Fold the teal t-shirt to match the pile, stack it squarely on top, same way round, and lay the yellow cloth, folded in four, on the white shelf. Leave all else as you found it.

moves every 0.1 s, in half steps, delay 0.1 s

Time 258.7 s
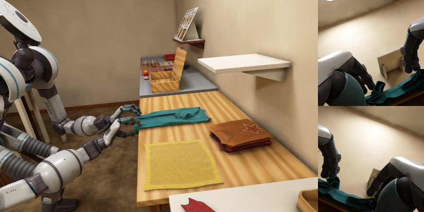C523 R460622467591525534526403503035t521530653i530585655m506586654e351618346 L457625496595526482474596498035t522469653i530414654m506413654e303664562

R498500500t500504499m500499500 L498498500t500499500i500501500m500502500
Rt500501500i501500500 Li500499500m500499500
Rt500501500i500499500 L500500500t500495499i500503500m500501500
Rt500505499i500497499m500498499 Lt500501501i500500501m500501501
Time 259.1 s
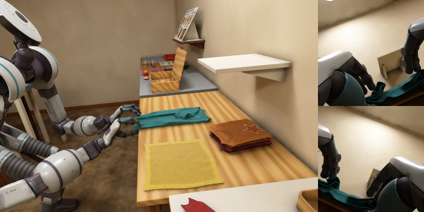C523 R460622467591525534526403503031t521533653i530584655m506585654e351618346 L457624496595526482474596498032t522467653i530415654m506414654e303664562

Rt501509498i500494499m500497499 Lt500498500i500501500m500501500
Rt500499500i500500501m500498500 Lt501492498i500505499m500503499
Ri500502501m500501501 Lt500501500i500501500m500501500
Ri500500501m500498501 Li500502501m500504501
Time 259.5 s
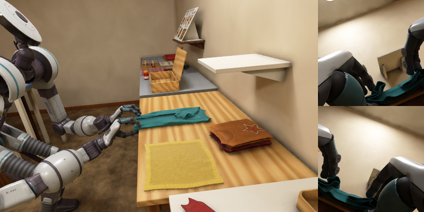C523 R460622467591525534526403503028t522534653i530581655m506583654e351618346 L457625496595526482473596498025t522463652i530419654m506416654e303664562

Rt500502500i500497499m501500500 L498498500t500497500i500501500m500501500
Rt500508498i500494498m500498499 Lt501488498i500507498m500503499
Rt500501500i500500499m500499500 Lt501482496i500510497m500504498
Rt500504499i500498500m500498500 Lt502480494i500510497m500505498
